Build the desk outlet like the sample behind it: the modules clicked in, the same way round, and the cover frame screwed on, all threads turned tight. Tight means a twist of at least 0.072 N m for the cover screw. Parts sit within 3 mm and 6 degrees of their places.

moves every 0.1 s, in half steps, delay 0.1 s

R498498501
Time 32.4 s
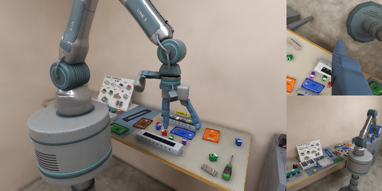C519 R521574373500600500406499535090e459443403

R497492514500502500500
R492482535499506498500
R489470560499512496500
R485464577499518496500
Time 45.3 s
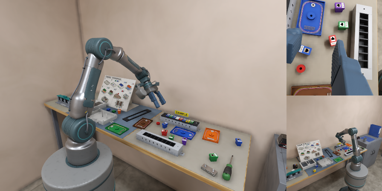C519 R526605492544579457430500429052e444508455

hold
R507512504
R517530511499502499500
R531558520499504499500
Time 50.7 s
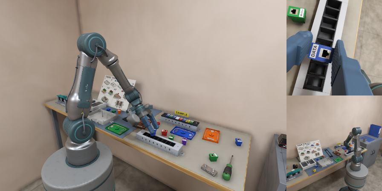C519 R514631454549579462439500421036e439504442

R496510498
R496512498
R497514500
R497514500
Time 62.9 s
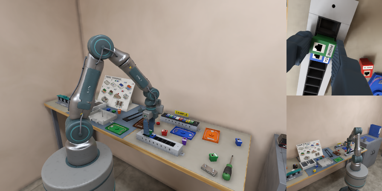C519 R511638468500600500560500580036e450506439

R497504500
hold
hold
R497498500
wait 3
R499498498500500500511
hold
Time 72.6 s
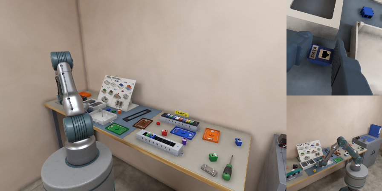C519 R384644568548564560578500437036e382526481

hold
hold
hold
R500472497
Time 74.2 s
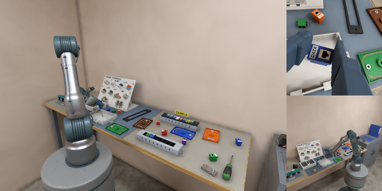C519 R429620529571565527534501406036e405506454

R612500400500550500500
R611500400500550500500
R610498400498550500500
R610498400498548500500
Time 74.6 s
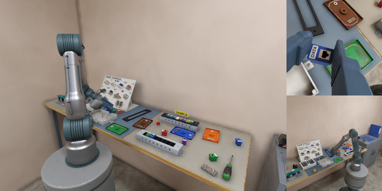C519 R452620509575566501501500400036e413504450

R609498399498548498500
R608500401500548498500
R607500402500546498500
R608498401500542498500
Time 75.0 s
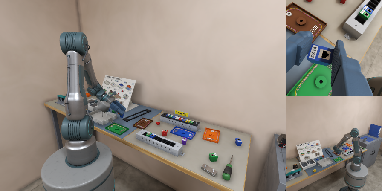C519 R471620492572566479473500404036e420503447

R608498401499540496500
R604500403499536496500
R600506407498532496500
R591514417499526498500
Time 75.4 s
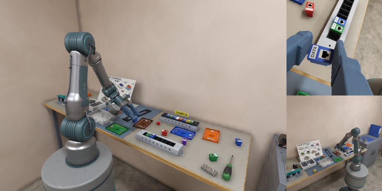C519 R492621473565565461449500414036e427503445

R579526430499520498500
R554538451498514497500
R529544472499508498500
R512530489
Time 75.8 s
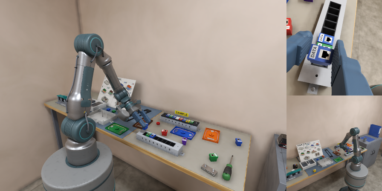C519 R504629462560565454439500420036e436505450

R502512496
hold
hold
hold
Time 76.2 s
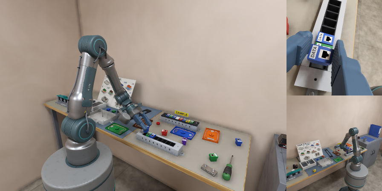C519 R504630462561565454440500420036e437506452

hold
R497498500
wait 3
R494502499500502497500
R492506499
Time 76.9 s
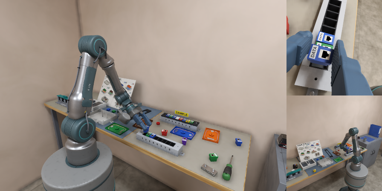C519 R504630462561565454439500421036e438506452

R493510498
R496514498
R499518498
R500516500
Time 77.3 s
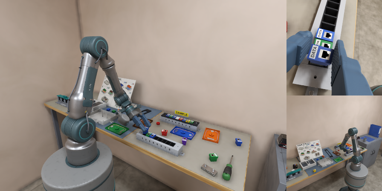C519 R503634462561564453439500421036e439507455

R499512498
R499510498
R499506498
R497504500
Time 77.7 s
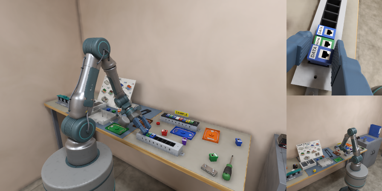C519 R503636462561564453439500421036e441508458

R497502500
hold
hold
R499498498500500500500
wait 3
R499498498500500500511
hold
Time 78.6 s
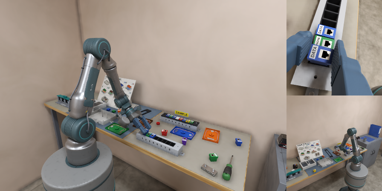C519 R503636462561564453439501421039e441509458

hold
hold
R499492498
R496478498
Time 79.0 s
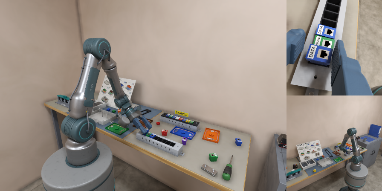C519 R503635462561564453439500421048e441508458

R493470498508500509504
R489474499525502534500
R487484503540502553500
R488494510546500558500
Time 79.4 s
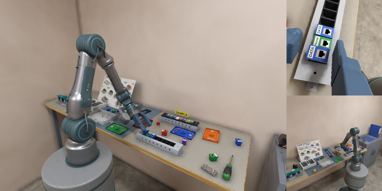C519 R501631462542585467438500422052e434503442

R487504513545498556500
R488508514542498556500
R489508512544500555500
R496506518536500543500
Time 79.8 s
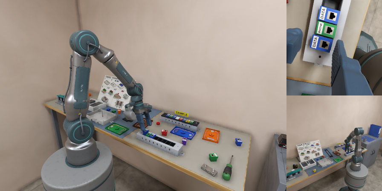C519 R500633465506600495437500422052e435502434

R511504530520498522500
R515510532
R511520520
R501526504
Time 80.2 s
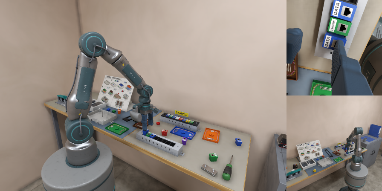C519 R502635470500600500438500421052e443504437

R497526500
R497524500
R500520500
R500522500
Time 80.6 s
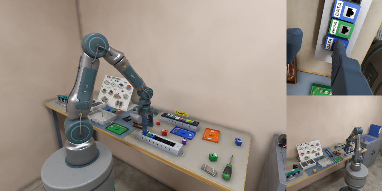C519 R502637470500600500438500421052e445504438

hold
R500524500
R500522503
R500520503
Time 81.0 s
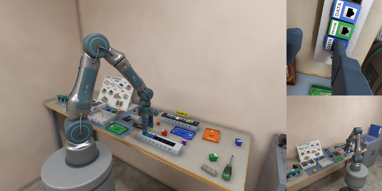C519 R502639470500600500438500421052e446505439

hold
hold
R498496501
R501476502
R504454499501504494500
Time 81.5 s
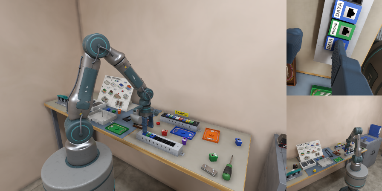C519 R503636470500600500438500422052e444504438

R513442495501508489500
R548444490505512478500
R586454488508518465500
R614468485509524452500
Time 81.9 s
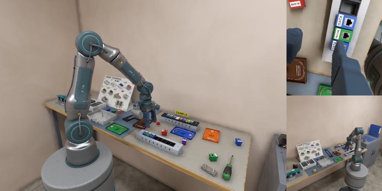C519 R516626468518598502431515429052e438502434

R622478484510528444500
R613486483508528447500
R594490484507524457500
R590492481503526465500
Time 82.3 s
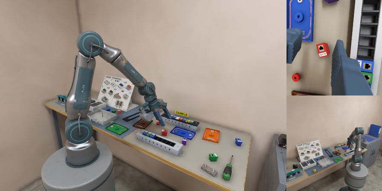C519 R536624466547588502429539442052e441503434

R603492466498534473500
R617492446496542479500
R621494424493546481500
R613494407489548490500
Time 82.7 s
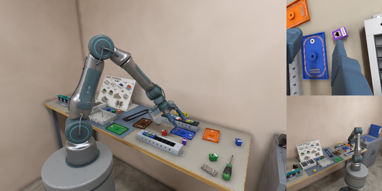C519 R558624456558581486422549461052e455508438

R597494391483546508500
R581498382478544531500
R565502382479538550500
R553510391481532557500
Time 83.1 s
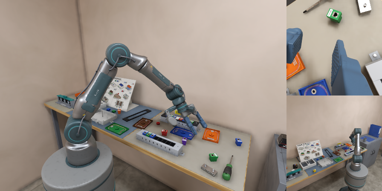C519 R576624433534585460406529481052e475519438

R546516402486524551500
R538526418488518538500
R525536445493510520500
R512536471496506506500
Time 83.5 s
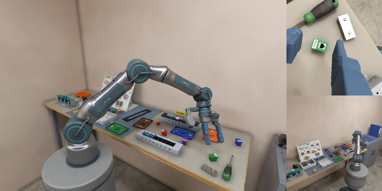C519 R585630417503587451400500493052e495536435

R503520488
hold
hold
R498512502498498500500
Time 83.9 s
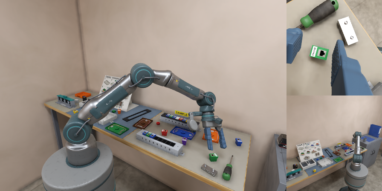C519 R586632415503587450400500495052e497538435

R500530504
R500548506
R500554502
R498546500
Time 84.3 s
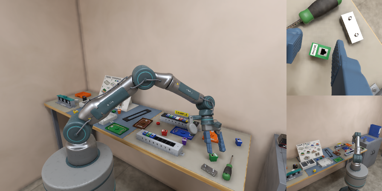C519 R586643416503586450400500494052e500542436

R498530500500498500492
R500512500
R502502500
R502498498
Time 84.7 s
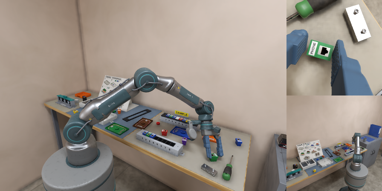C519 R587646416503586450400500493044e501544436

hold
hold
R498496500500500498460
R498496500500500498460
R498496500500500500460
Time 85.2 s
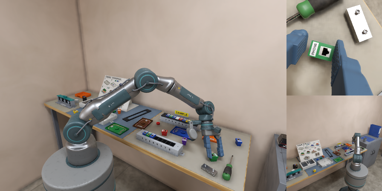C519 R587646416504586450400500493042e501544436

R496498498500500500462
hold
hold
hold
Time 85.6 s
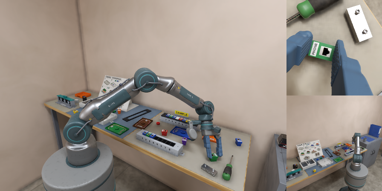C519 R587646416504586450400500493036e501544436

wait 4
R496496498
hold
hold
hold
R498476500
R496452500
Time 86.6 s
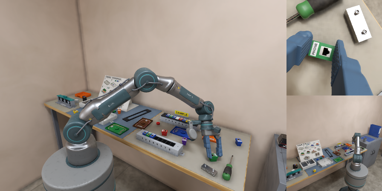C519 R586645416504586450400500493036e501543436

R488420503500496500500
R474404506500488500500
R447402518498472498500
R419414530496458498500
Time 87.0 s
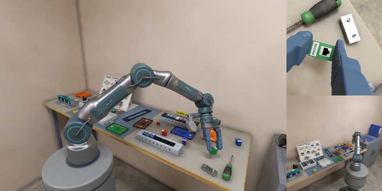C519 R584630417507586450401501487036e490531436

R395440540496444499500
R382468543498438501500
R377494545499436504500
R378508546500438504500
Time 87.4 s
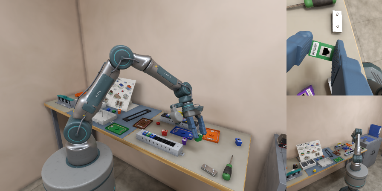C519 R559619427530585456417501444036e463511435

R390526543502446504500
R408542535503458505500
R440552522503474506500
R472550511501488504500
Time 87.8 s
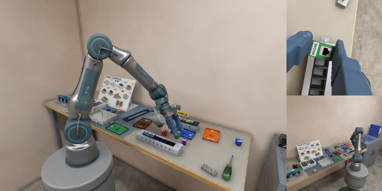C519 R540627434540586469439500421036e449505433

R491530502501496502500
R497510500
hold
hold
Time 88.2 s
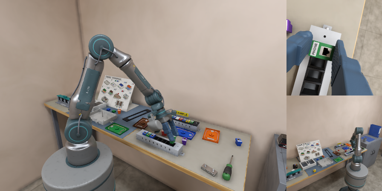C519 R540631435540586470440500420036e451506434

R500500500
R501506502
R498512501
R497514500
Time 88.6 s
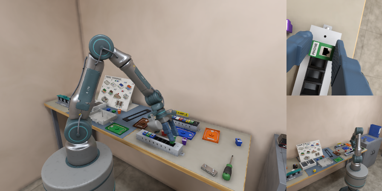C519 R540633435540586470440500420036e453506435

R497516500
R499516498
R497514500
R497510500
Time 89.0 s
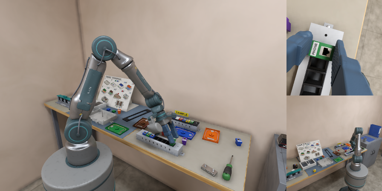C519 R540636435540586470440500420036e455508436

R497506500
R499504498
hold
hold
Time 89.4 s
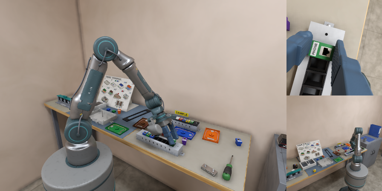C519 R540637435540586470440500420036e456508436

hold
R497498500
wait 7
R497498500500500500511
hold
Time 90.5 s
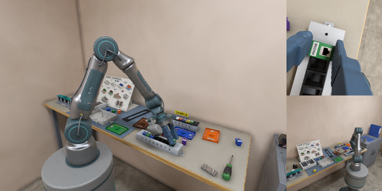C519 R540637435540586470440500420046e456508436

hold
hold
R498492497
R496478495
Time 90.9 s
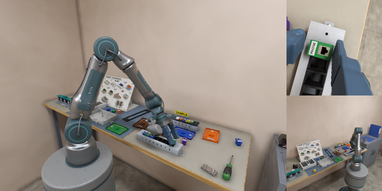C519 R540637435540586470440500420048e456508436

R495468494502500503505
R493472498512500516500
R494484502523502530500
R495492506530500540500
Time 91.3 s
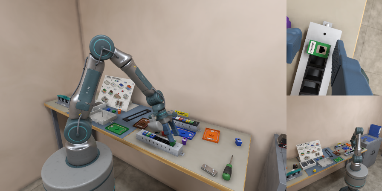C519 R539632435527594479439500421053e453506433

R492500509536500548500
R491504514539498551500
R503504528529498535500
R517506535
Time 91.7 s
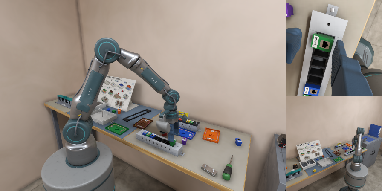C519 R540633439500600500440500420053e463510429

R513514528
R504522512
R500526500
R499526498
